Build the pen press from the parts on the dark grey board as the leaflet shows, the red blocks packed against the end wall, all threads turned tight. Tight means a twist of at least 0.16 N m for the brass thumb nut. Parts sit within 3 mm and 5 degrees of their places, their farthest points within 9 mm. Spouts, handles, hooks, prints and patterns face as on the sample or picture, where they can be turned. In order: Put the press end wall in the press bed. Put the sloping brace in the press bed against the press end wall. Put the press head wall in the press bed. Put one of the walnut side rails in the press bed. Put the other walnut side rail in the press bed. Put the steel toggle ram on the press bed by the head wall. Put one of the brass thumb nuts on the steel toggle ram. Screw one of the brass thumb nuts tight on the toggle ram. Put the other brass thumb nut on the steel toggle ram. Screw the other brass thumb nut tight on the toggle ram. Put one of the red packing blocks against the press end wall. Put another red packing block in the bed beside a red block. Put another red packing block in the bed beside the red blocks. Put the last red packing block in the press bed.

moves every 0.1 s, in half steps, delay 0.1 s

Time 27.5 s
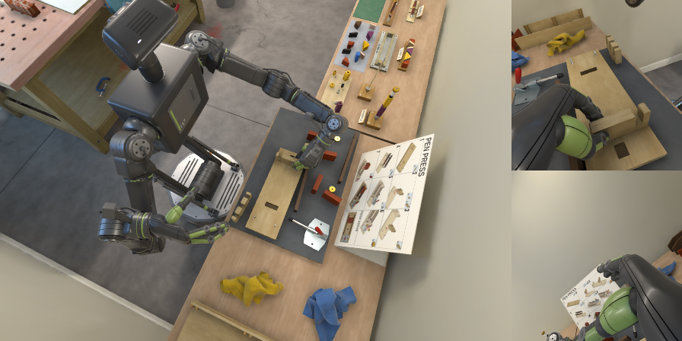C566 R467651293578509563563495423096t515488623i521606624m504606625r487607622l472604602e404723286 L533738366460591512538504592011t517467624i521440625m509441625r490457556l478458551e513702433

L499498503t500501500i500499500m501499500
Lt501503500i499497500m501497500
Lt501504500i499495500m502496500
L499496503t499510500i500490500m500489500r500502503l500501501
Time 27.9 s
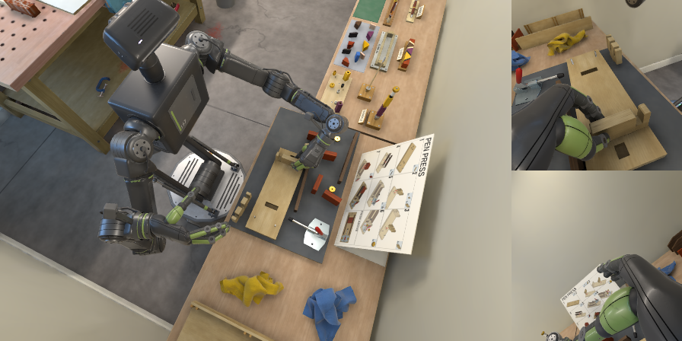C566 R467651293578509562563495423096t515488623i521606624m504606625r487607622l472604602e404723286 L533738366460591512538504592016t517469624i521438625m509438625r490457556l478458551e513703433

L501490502i502491500m500491500r500503504l501503503
L504482500t498506500r500502506l501502505
L511466499t499501500m499498500l500501503
L516452496m497500500l500500502
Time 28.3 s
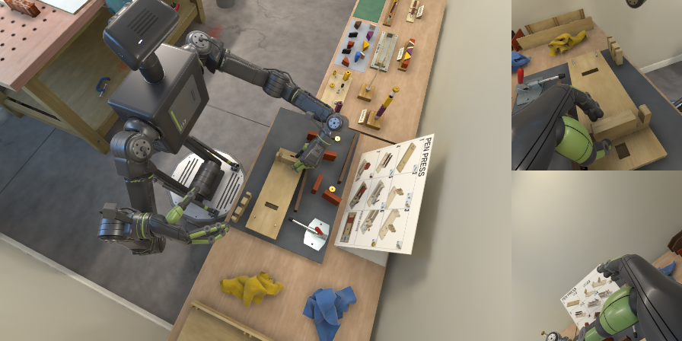C566 R467651293578509562563495423096t515488623i521606624m504606625r487607622l472604602e404723286 L534736365460591512538504593035t516478624i523429625m509428625r490460560l479461554e513702433

L520440494r500500502l500500502
L521436498499498498500r500500502
L518450513500484496500r500500502e512482528
L513470529500466496500r500500502l500500502e512516575
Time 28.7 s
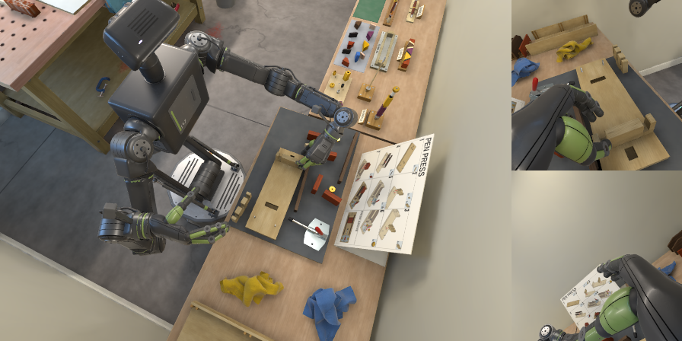C566 R467651293578509562563495422096t515488623i521606624m504606625r487607622l472604602e404723286 L538726364460591512538504593035t515478624i523428625m506428625r490460563l478461557e515693429

L509488538500454496500
L507494535499448494500
L506496529499446494500l501500501
L504496525501446493500
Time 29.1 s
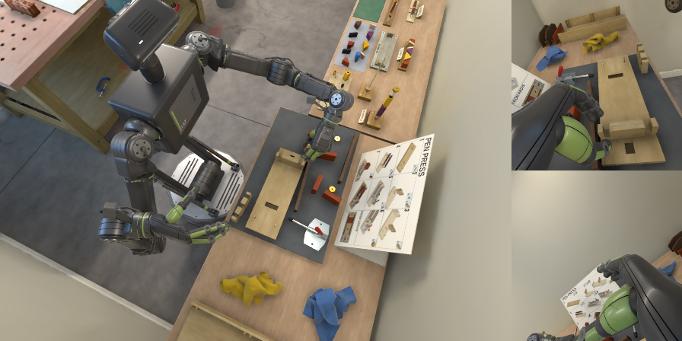C566 R467651293578509563563495423096t515488623i521606624m504606625r487607622l472604602e404723286 L541721370462593500507503600035t515478624i523428625m506428625r490460566l478461559e516699447

L502496526501446493500
L503496528501444493500
L505498527503446494500
L505498527504446495500
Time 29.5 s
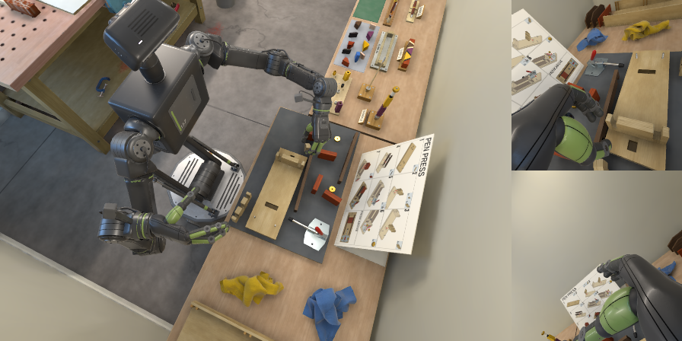C566 R467651293578509563563495423096t515488623i521606624m504606625r487607622l472604602e404723286 L542720375471595486466503594035t515478624i523428625m506428625r490460566l479461560e513704464

L505498527504444495500
L504500525504446495500
L503500523504446495500
L504502525507446496500
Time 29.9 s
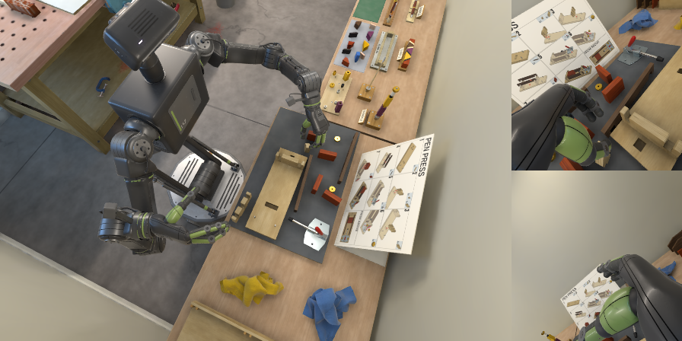C566 R467651293578509563563495423096t515488623i521606624m504606625r487607622l472604602e404723286 L544720380482596480432502573035t515478624i523428625m506428625r490460566l479461560e511704473

L504504525508444498500
L505506522508446498500
L504510521508446498500
L503514519506446499500
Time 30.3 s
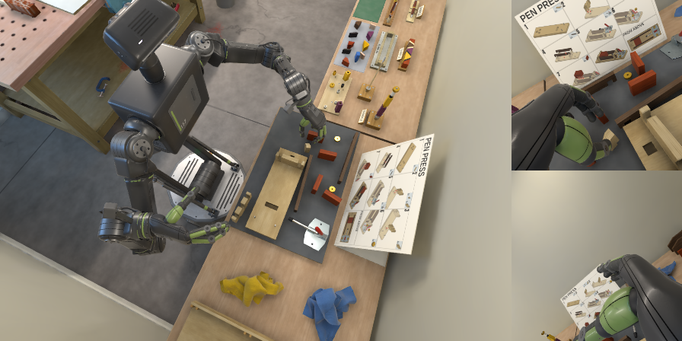C566 R467651293578509563563495423096t515488623i521606624m504606625r487607622l472604602e404723286 L546722385492598479408501539035t515478624i523428625m506428625r490460566l479461560e510705474

L503522514504456500500
L503530510504468500500
L501520506504482500500
hold
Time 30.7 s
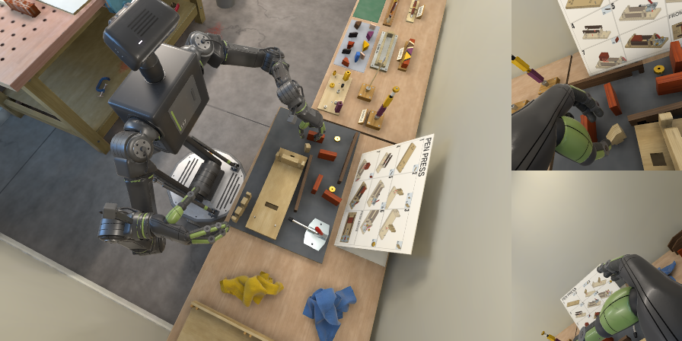C566 R467651293578509562563495423096t515488623i521606624m504606625r487607622l472604602e404723286 L547727388499598482400501507035t515478624i523428625m506428625r490460566l479461560e510708470

hold
L499520498e497502504
L499542494
L501552493
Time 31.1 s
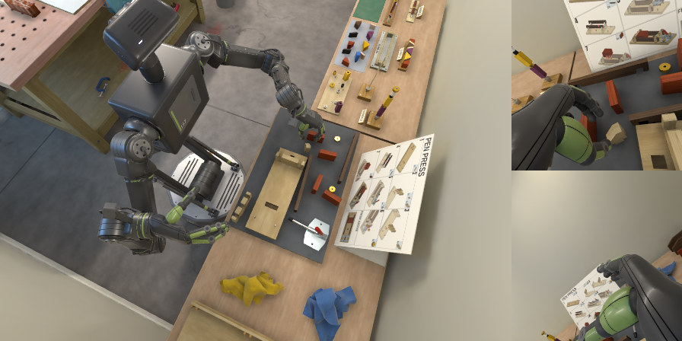C566 R467651293578509562563495423096t515488623i521606624m504606625r487607622l472604602e404723286 L547729388500599483400501505035t515478624i523428625m506428625r490460566l479461560e510708469

L500550491497500499500
L499540494
L498528496
L499514498
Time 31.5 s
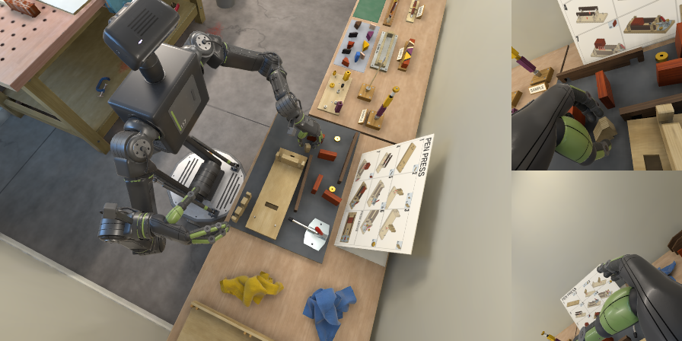C566 R467651293578509562563495423096t515488623i521606624m504606625r487607622l472604602e404723286 L548740386500598482400501505035t515478624i523428625m506428625r490460566l479461560e508713469

hold
hold
L499498503
Lt500496500i501504500m500505500
hold
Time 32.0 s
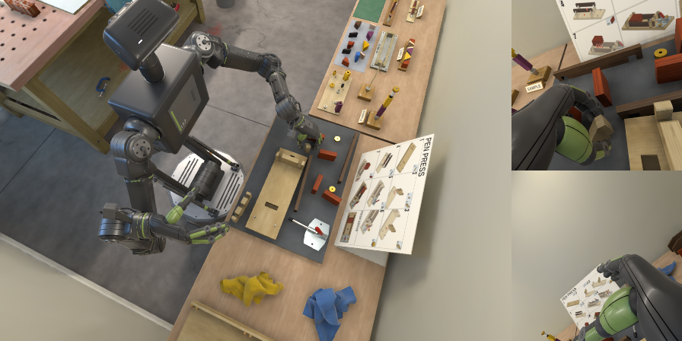C566 R467651293578509562563495423096t515488623i521606624m504606625r487607622l472604602e404723286 L548742385500598482400501505035t515478624i523428625m506428625r490460566l479461560e507714469

Lt500496500i500504500m500505500
Lt499496500i500504500m500505500
Li500504500m500505500
Lt500497500i500504500m500505500
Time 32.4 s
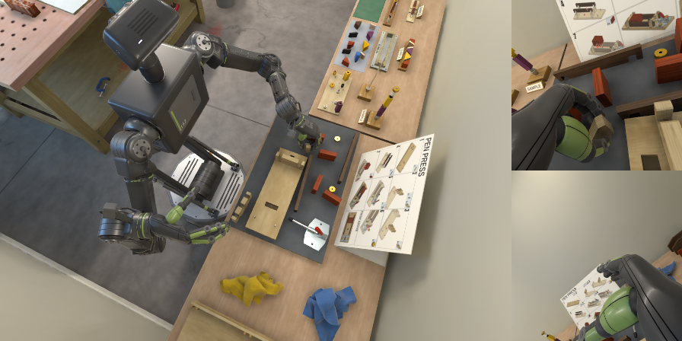C566 R467651293578509562563495423096t515488623i521606624m504606625r487607622l472604602e404723286 L548742385500598482400501505023t515473624i524434625m506436625r490460566l479461560e507714469

Lt500496500i500504500m500505500
Li500505500m500505500
Lt500496500i500505500m500506500
Lt500499500i499500500m500502499
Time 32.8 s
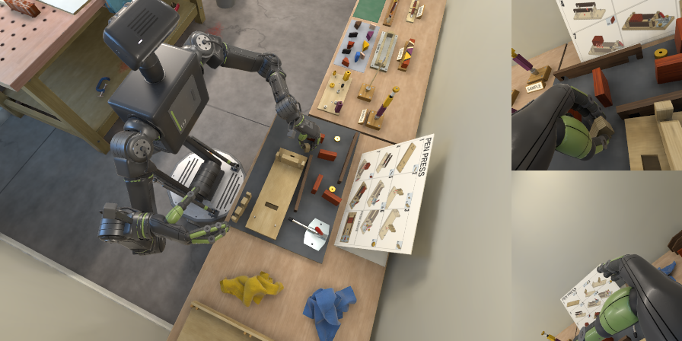C566 R467651293578509562563495423096t515488623i521606624m504606625r487607622l472604602e404723286 L548742385500598482400501505016t515470624i524438625m506440626r490460566l479461560e507714469

Lt501492498i499502499m500503498r500500499l500500499
Lt501485495i499505498m500506496r500500497l500500497
Lt502482494i499507497m500508496
Li499507497r500500497l501500497
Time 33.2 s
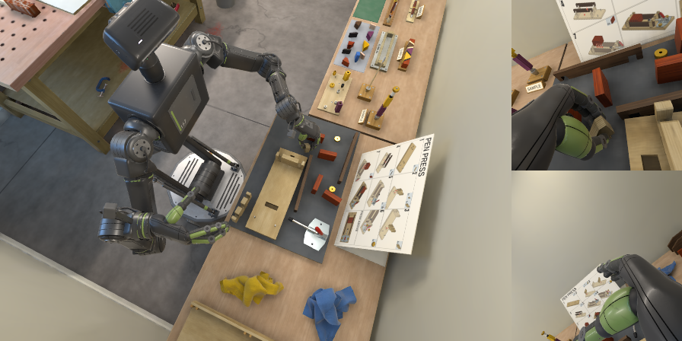C566 R467651293578509562563495423096t515488623i521606624m504606625r487607622l472604602e404723286 L548742386500598482400501505014t515469624i524439625m507441625r490460564l479461558e507714469

Lt501484495i499508497m499510496r500500497l501499497
hold
Li499508498r500500497l500500498
Ll500500498
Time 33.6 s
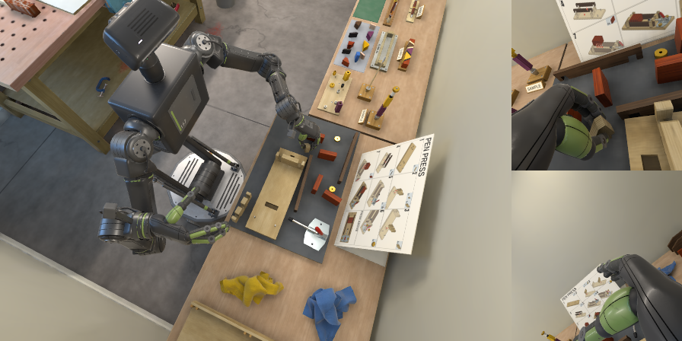C566 R467651293578509562563495423096t515488623i521606624m504606625r487607622l472604602e404723286 L548742385500598482400501505013t515468624i524439625m506441626r491460561l479460555e507714469

L498494501r500499497l500500498
L493474499500506500500
L483454493500514500500
L465448480500524500500r499499499l500499499
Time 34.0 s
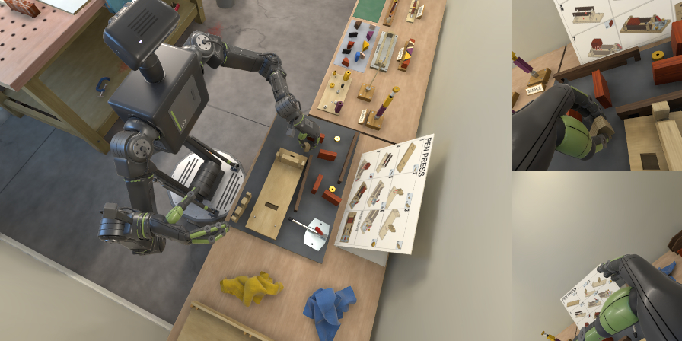C566 R467651293578509562563495423096t515488623i521606624m504606625r487607622l472604602e404723286 L547738385500598482400501508013t515468624i524439625m506441626r491459558l479460552e508713469

L445456468500534500500
L436472463500538500500e509490491
L440494466500534500500r500499499l500499499e503498494
L459516478498522501500
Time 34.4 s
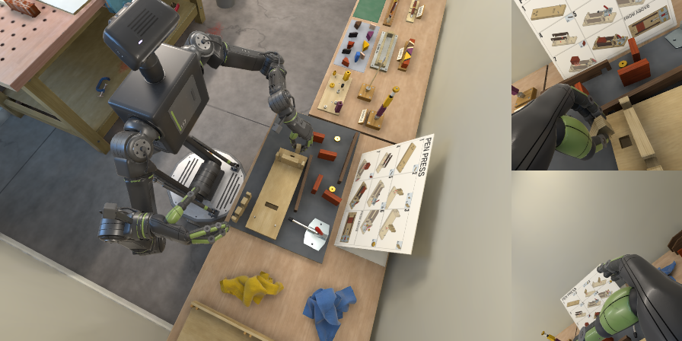C566 R467651293578509562563495423096t515488623i521606624m504606625r487607622l472604602e404723286 L535731378496598483405501532013t515468624i524439625m506441626r490458557l479459552e510710467

L479528490498510501500
L493520499500504500500
L498506501
hold
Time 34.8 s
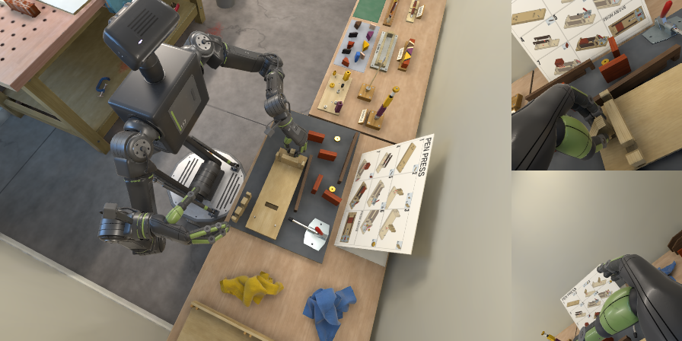C566 R467651293578509562563495423096t515488623i521606624m504606625r487607622l472604602e404723286 L531736375494598483408501539013t515468624i524439625m506441626r490458556l478458551e509712467

L499498503498500501500
hold
hold
hold
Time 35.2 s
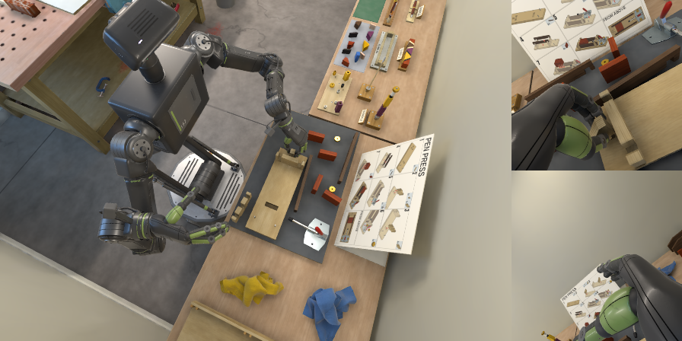C566 R467651293578509562563495423096t515488623i521606624m504606625r487607622l472604602e404723286 L531736375494598483408501539013t515468624i524439625m506441626r490458556l478458551e508712467

hold
L499500498502504499500
L500504496504508498500
L500504496504510498500
L500504496504510498500
L499502498502508499500
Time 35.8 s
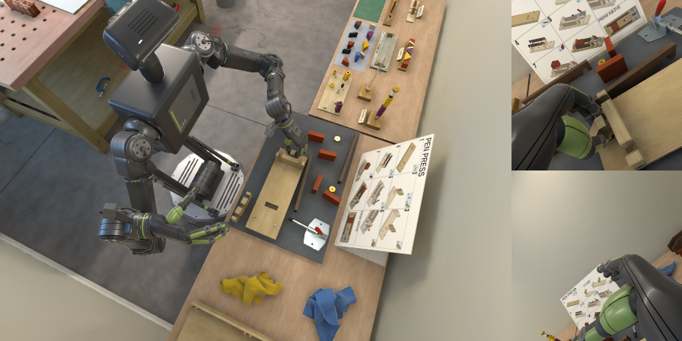C566 R467651293578509562563495423096t515488623i521606624m504606625r487607622l472604602e404723286 L531737375494599485410501543013t515468624i524439625m506441626r490458556l478458551e509712466

hold
hold
hold
hold
L499500503498502501500
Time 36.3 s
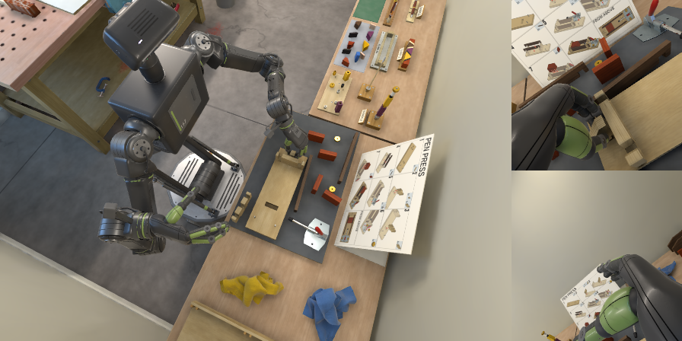C566 R467651293578509562563495423096t515488623i521606624m504606625r487607622l472604602e404723286 L531737374494599486412501547013t515468624i524439625m506441626r490458556l478458551e509712466

L497502504
L498506501
L498508501
L499510503
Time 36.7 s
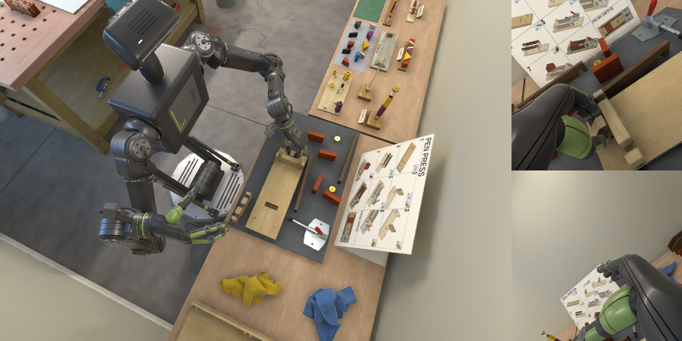C566 R467651293578509562563495423096t515488623i521606624m504606625r487607622l472604602e404723286 L531738374493599485412501547013t516468624i524440625m506441625r490458556l478458551e509712467

hold
Lt499483495m499509496r500499500
hold
hold
L500502504499500503500
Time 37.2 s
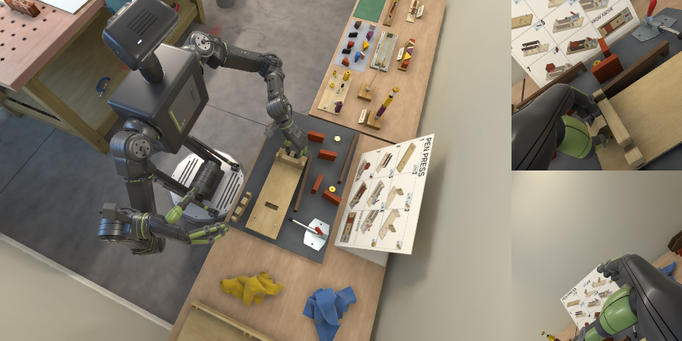C566 R467651293578509562563495423096t515488623i521606624m504606625r487607622l472604602e404723286 L531738374493599485412501547013t515469624i524440625m506442625r490457556l478458551e508712467

L500498504497500504500
L500494504495500503500
L500490504
L500490504496498502500
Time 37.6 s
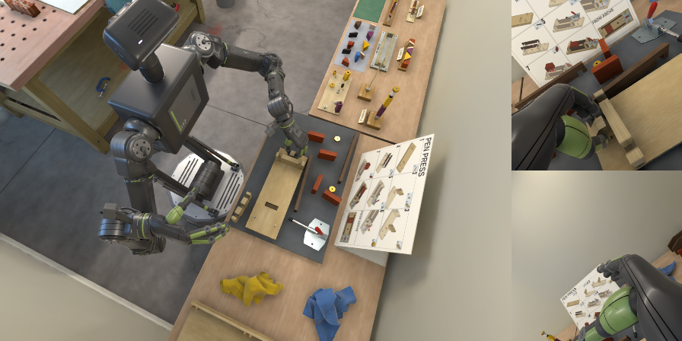C566 R467651293578509563563495423096t515488623i521606624m504606625r487607622l472604602e404723286 L531737374491598483412501547013t514469624i524440625m506441625r490457556l478458551e508712468

hold
hold
hold
L498500501504500498500
L497502499506498499500
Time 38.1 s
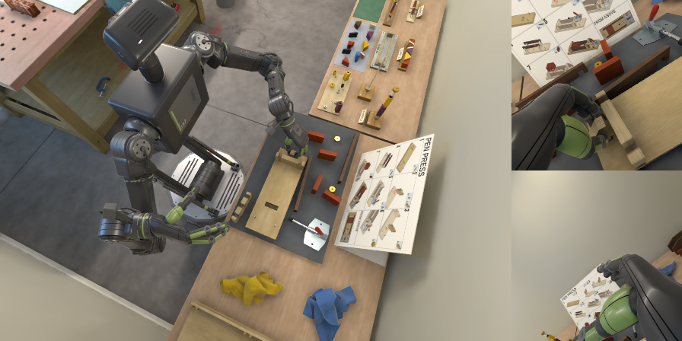C566 R467651293578509562563495423096t515488623i521606624m504606625r487607622l472604602e404723286 L531737374491598482412500547013t514469624i524440625m506441626r490457556l478458551e508712468

hold
hold
L498496501
hold
hold
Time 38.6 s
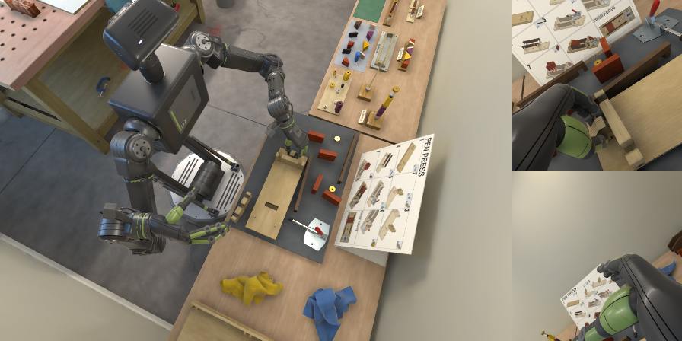C566 R467651293578509562563495423096t515488623i521606624m504606625r487607622l472604602e404723286 L531737374491598485411499546013t514469624i524440625m506441626r490457556l478458551e509712467

hold
L501498502
L501500502
L499504503
L499506503
L499508503
